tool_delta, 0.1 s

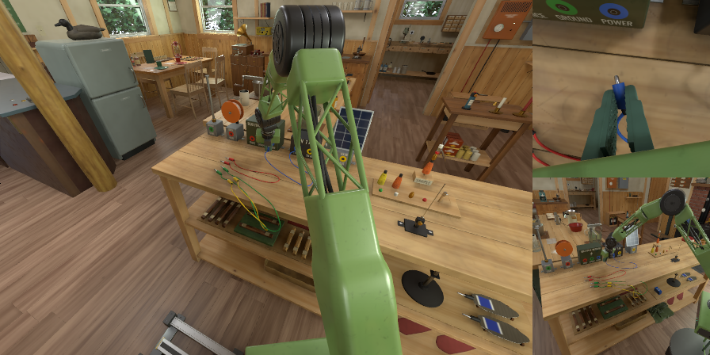R 11 570 954, 2 93 37, 100 0 -7, 12. Base. Head -6 38. Camera 1502, 0 62 79, 100 0 0

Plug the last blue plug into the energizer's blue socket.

R514494512491500522488
